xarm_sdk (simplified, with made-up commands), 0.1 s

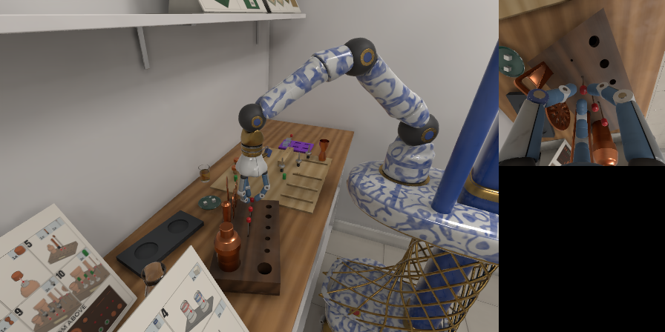R 426 419 129, 1 3 -100, -86 51 0, 20, tips 0 -18 146, 15 9 146, -16 9 146. Base. Camera 44 969 616, 50 -71 -49, -82 -57 -1
arm.set_servo_cartesian([426.0, 418.7, 129.2, 179.7, 1.6, -120.5])
arm.set_gripper_position(120)
arm.move_thumb(0.0, -18.0, 146.4)
arm.move_index(15.4, 9.1, 146.4)
arm.move_middle(-16.0, 8.9, 146.1)
base.move(0.0, 0.0, 0.0)

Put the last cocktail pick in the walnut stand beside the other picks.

arm.set_servo_cartesian([428.5, 404.8, 162.1, 179.7, 1.6, -122.0])
arm.set_gripper_position(130)
arm.move_thumb(0.0, -17.7, 146.4)
arm.move_index(16.7, 9.6, 146.4)
arm.move_middle(-16.7, 9.6, 146.1)
base.move(0.0, 0.1, 0.0)
